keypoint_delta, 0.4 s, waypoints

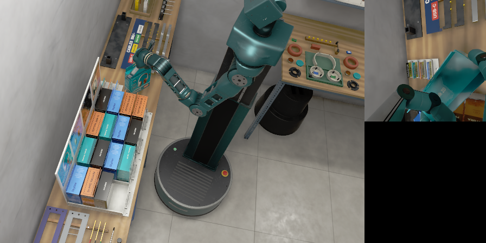R -25 1358 1124, -36 85 40, 57 53 -63, 106, tips 0 27 99, 68 39 152, -68 39 152. Base. Camera 1594, 13 85 51, 99 -15 0

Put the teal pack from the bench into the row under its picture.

R495361497543510514498493511t500500500i491495502m509495502 B500500500
